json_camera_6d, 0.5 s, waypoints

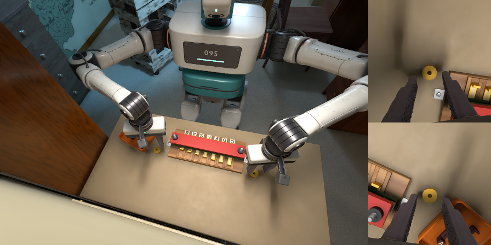R -114 88 725, 8 51 85, -100 7 5, 45. L 254 162 647, 7 52 85, -100 8 4, 45. Base. Camera 715, -7 -52 -85
{"right": {"position": [-0.114, 0.088, 0.725], "rotation": [0.038, 0.854, -0.518, -0.996, 0.074, 0.048], "gripper": 0.045}, "left": {"position": [0.254, 0.162, 0.647], "rotation": [0.048, 0.853, -0.519, -0.996, 0.080, 0.039], "gripper": 0.045}, "base": [0.000, 0.000, 0.000]}

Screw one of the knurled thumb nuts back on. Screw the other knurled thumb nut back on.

{"right": {"position": [-0.112, 0.106, 0.754], "rotation": [0.169, 0.837, -0.520, -0.983, 0.185, -0.023], "gripper": 0.045}, "left": {"position": [0.257, 0.181, 0.676], "rotation": [0.168, 0.837, -0.521, -0.983, 0.182, -0.025], "gripper": 0.045}, "base": [0.000, 0.000, 0.000]}
